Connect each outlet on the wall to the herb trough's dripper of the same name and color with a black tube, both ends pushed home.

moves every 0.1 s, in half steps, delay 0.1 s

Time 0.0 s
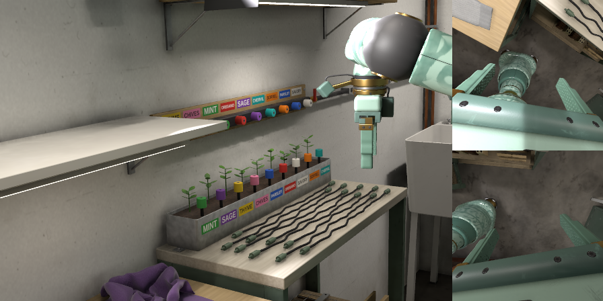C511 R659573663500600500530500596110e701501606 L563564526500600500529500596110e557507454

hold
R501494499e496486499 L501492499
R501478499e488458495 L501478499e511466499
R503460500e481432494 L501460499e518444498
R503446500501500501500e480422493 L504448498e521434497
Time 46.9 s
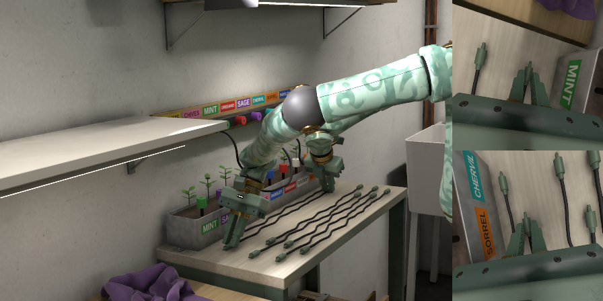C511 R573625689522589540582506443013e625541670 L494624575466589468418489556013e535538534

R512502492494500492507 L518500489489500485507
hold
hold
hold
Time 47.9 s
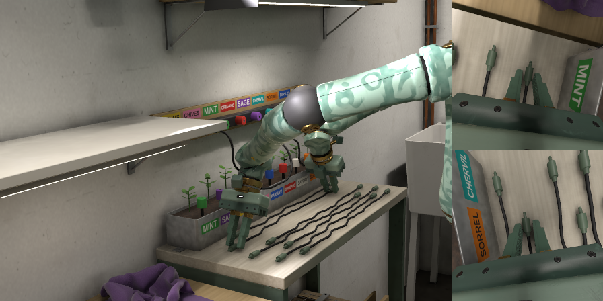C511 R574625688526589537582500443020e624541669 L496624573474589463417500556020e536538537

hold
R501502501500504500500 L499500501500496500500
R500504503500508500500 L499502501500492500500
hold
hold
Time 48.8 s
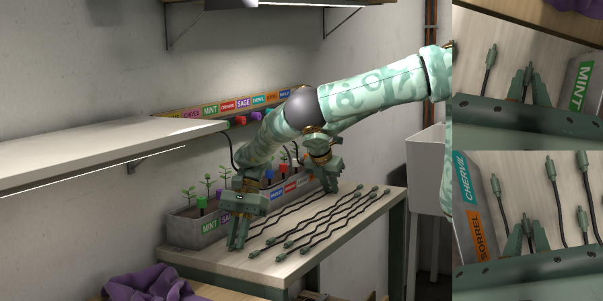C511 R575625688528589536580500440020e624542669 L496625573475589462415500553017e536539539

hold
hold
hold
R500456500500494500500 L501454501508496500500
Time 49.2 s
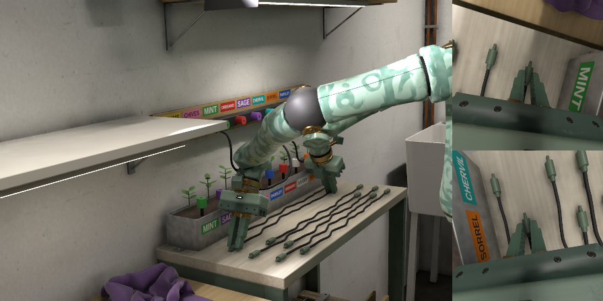C511 R575625688527589536580500440011e624542669 L496625573476589462415500553012e536539539

R506414497500488497500 L506412500517492499500
R523402483500482497500 L525402487523488499500
R546426464501480496500 L550424472524488497500
R562446449501478496500 L570444461527486497500
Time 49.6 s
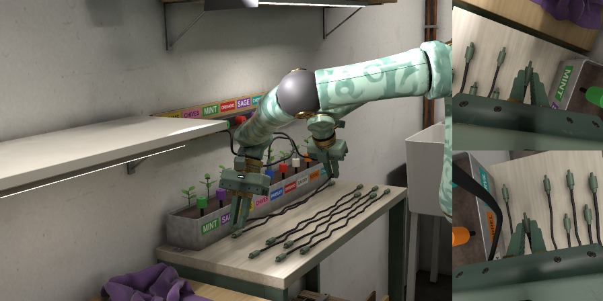C511 R577611686524589539585500448011e627532676 L499610572478593471412494548012e532530528

R573458440500478494500 L583458456530484497500
R579468434498476496500e544474532 L590468451531484496500
R581472431498476496500e535476524 L592472449532484497500
R576466431500476494500e523472516 L590468454532484497500
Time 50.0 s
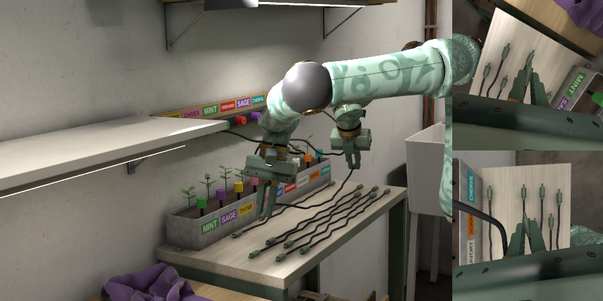C511 R591602673518588543593498464011e636523683 L516602563481598490408486536012e532525504

R562458435500476494500 L579460463532484497500
R542446441500476494500 L565450475532484497500
R530436446501474496500 L553442486532484497500
R514424451501474496500 L541432496532484497500
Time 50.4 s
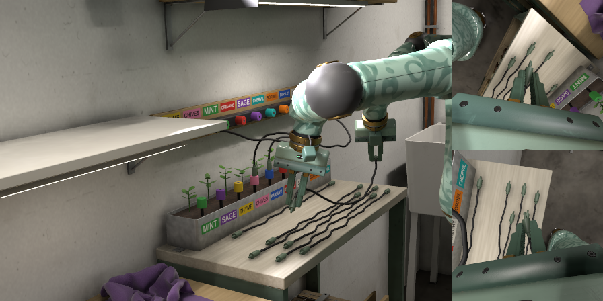C511 R603593661513588546598496481011e640516685 L531593557482598511404480521012e540524482

R499416456501474496500 L530424506532484497500
R482404463500476494500 L518414516532486497500
R470400468501476496500 L507410525532486497500
R458404475500474497500 L497412533534484498500
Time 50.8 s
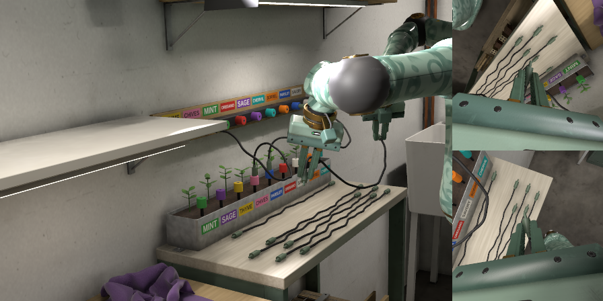C511 R601574652506587548600493499011e637503682 L537577559482593532402479506012e547521470

R448412480500474497500e492446474 L491416537533484500500
R437424483500474497500 L484420545531486498500
R427438488501476496500 L477428549532486497500
R416452494501474496500 L469436555534484498500
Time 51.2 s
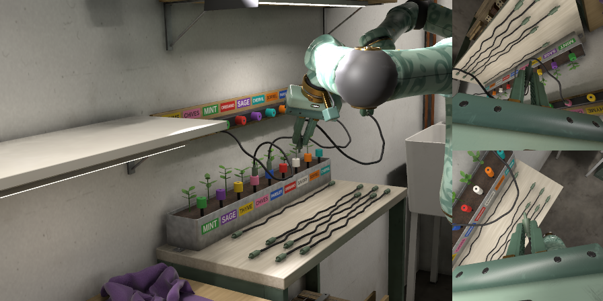C511 R590557648499587549598491518011e635491676 L534559567478584550402481490012e549518468

R405464498501474499500 L461442562534484498500
R397478504501474499500 L455454565534484498500
R391490510501474499500 L451464569533486500500
R397500512501474499500 L450482565530486500500
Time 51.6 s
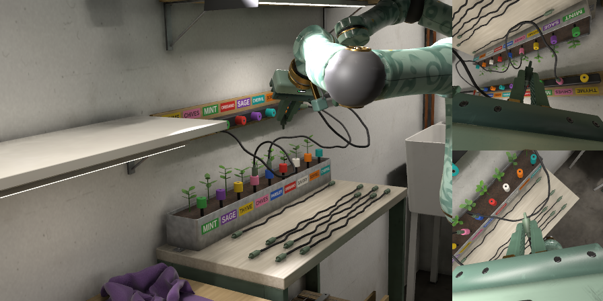C511 R573551648494587549594488533011e628486668 L527549578474573564404486477012e546518472

R404504513500474500500 L449496562527488500500
R417504514500474500500 L452516553523488499500e482518529
R428506514501474499500 L454530548520490499500
R440508513501474499500e481528491 L458546540517492499500
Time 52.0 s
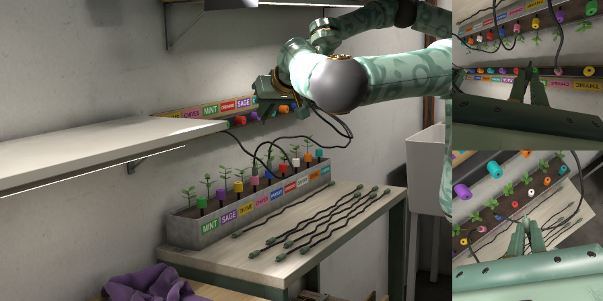C511 R551551650486587547585486552011e621489662 L515549593468559574407493465012e541521479

R448512513501474499500 L459562536516492501500
R457512515501474499500 L461576532513494501500
R464512513500474497500 L462584527510494501500
R468512512500474497500 L464590524508494500500
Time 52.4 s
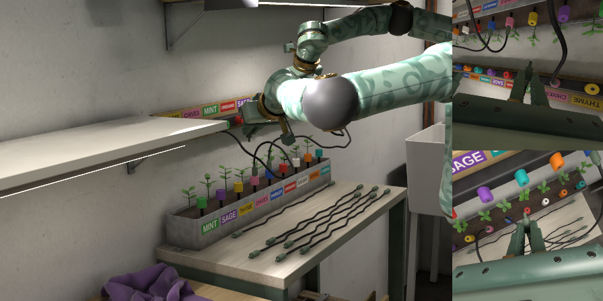C511 R540554653479587544573485566011e617494660 L507562600464551578408497460012e539529485

R471512511501474496500 L464594524508496500500
R471512511503474497500 L463594523507496501500e502554534
R472512510501476499500 L466590520507496501500e505554537
R485508505500484500500 L481558512e504536525
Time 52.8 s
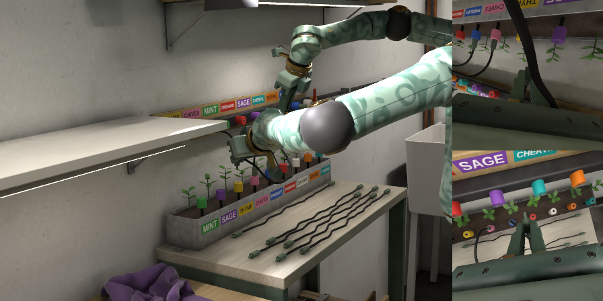C511 R534557655473588540559482579011e616498660 L499581605462546580409500457012e539540492

hold
R503498500 L501504499
hold
hold
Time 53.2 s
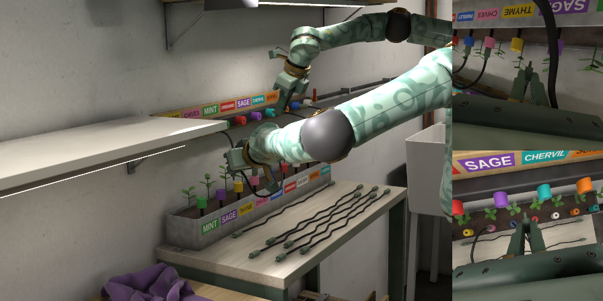C511 R532557656471588538555483582011e616499661 L497586606461545580410500457012e539545495

hold
hold
R486504482 L481502491
R471508469 L462506482
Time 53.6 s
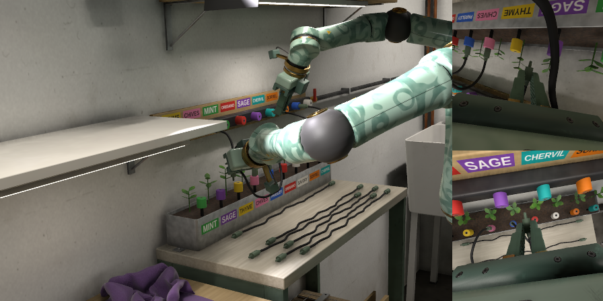C511 R532557656471588538555483581011e616499661 L497586606462545580410500457012e539545495

R467510465 L456510480
R470508473 L465510482
R478504488 L481510491
R486500504 L494512497
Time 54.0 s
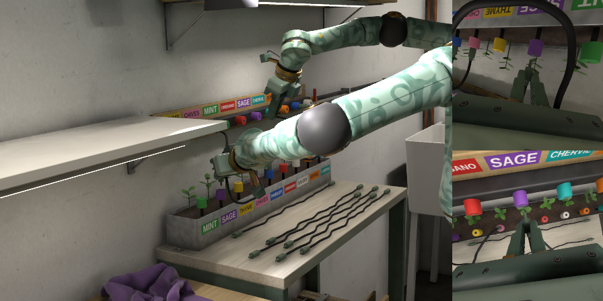C511 R526559650472588538555483581011e610502653 L490588603462545580410500457012e538542495

hold
hold
L501500499
hold
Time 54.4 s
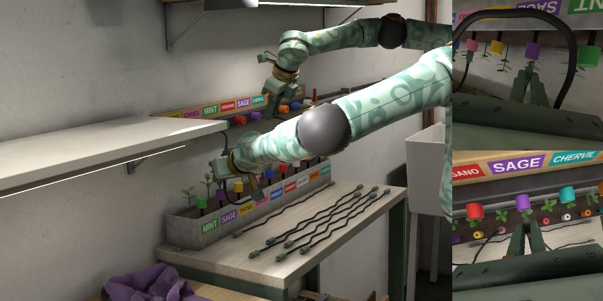C511 R524559650471588538555483581011e609503651 L489590603461545580410500457012e538542496

R500498500
R494500503 L503506500
R489500506 L503512500
R486500509 L501516499
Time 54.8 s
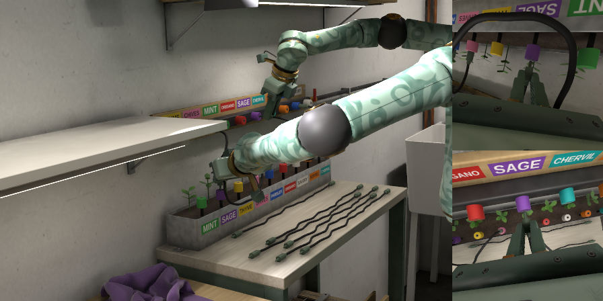C511 R524560651471588538555483581011e609503651 L489591602461546580410500457012e538543496

R486498509 L501516499
R489498506 L500516500
hold
hold
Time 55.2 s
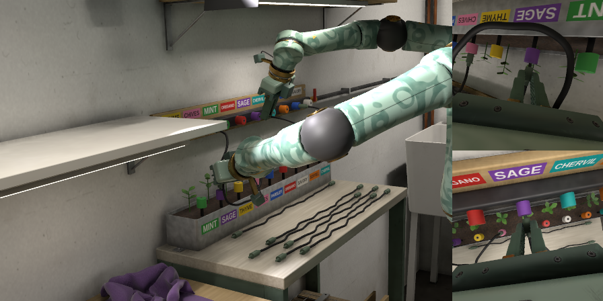C511 R522560652472588538556483581012e608505648 L489592602461544581410499457012e539545496

hold
R486498509 L500524500496500496500
R479498514504498504500 L500536500494500495500
R477498517 L499542501
R474498517505498507500 L499546501492500490500
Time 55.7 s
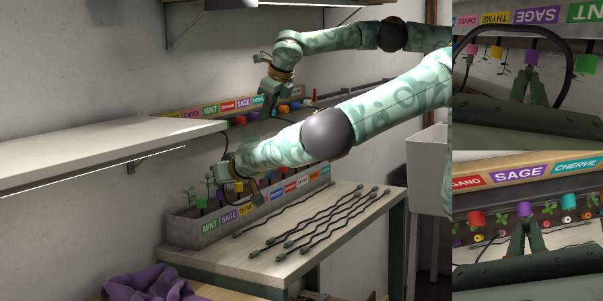C511 R522560652472588538555482581012e607505647 L489592602461544581410499457012e539545497

R473500518 L499548501
R473500518 L499548501
L499546501491498492500
hold
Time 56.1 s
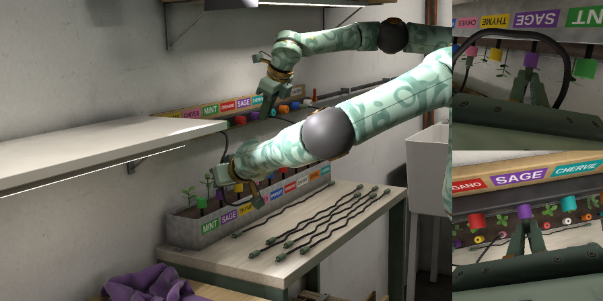C511 R521560653472588538556483581012e606506646 L489593602461544581410500457012e538545498

L499544501491500492500
hold
hold
R479498514
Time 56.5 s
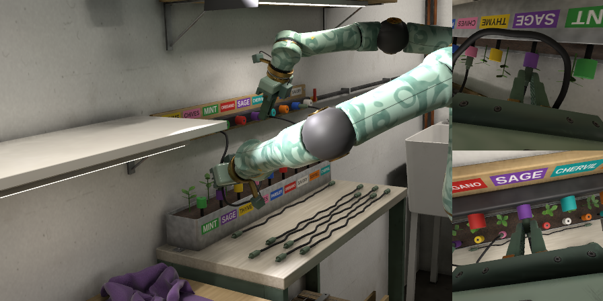C511 R521560653472588538556483581012e606506646 L489593602461545581410500457012e538545498

R484498512
hold
R485498511 L499540501
R493498505501500501500 L499518501496498496500
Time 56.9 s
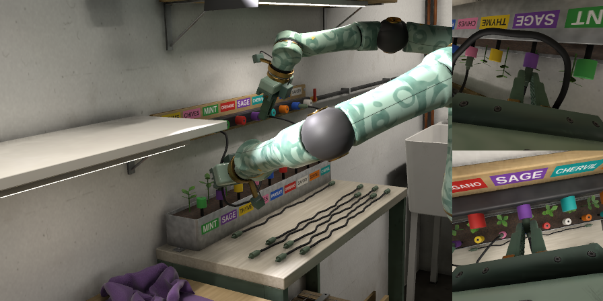C511 R521560653471588538555483581012e607506647 L489594602462545581410500457012e538545497

R501498499499500499500 L500498500499498499500
R503498497 L500494500500500500500
R504498498 L501492501
R504498498500500500500
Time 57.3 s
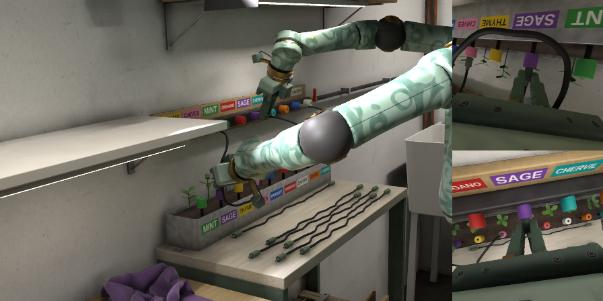C511 R521560653472588538555483581012e608504648 L489594602461546580410500457012e539546496

hold
L500494500
R501498499 L500506500501500499500
R500498500 L499518501498500496500e494494513
R499498499501500501500 L499526501494500495500e490486518
